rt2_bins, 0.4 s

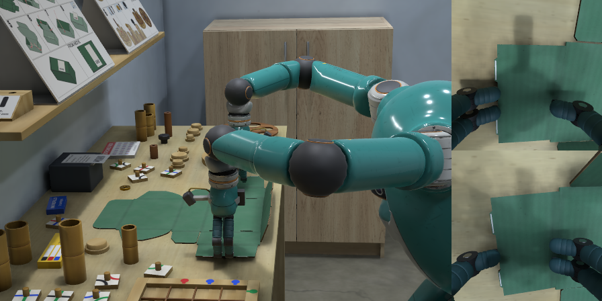R 487 -220 14, -1 7 -100, 0 100 7, 51, tips 0 -37 132, 12 31 131, -12 31 130. L 493 209 13, 0 -8 -100, 0 -100 8, 51, tips 0 33 129, 12 -35 132, -12 -35 132. Base. Camera 367 1558 635, 8 -95 -29, -100 -8 -3

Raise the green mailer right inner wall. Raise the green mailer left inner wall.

0 128 134 142 128 128 128 182 128 130 127 128 128 128 128 128 128 128 121 142 129 128 127 181 128 128 128 128 131 127 128 130 126 128 128 128
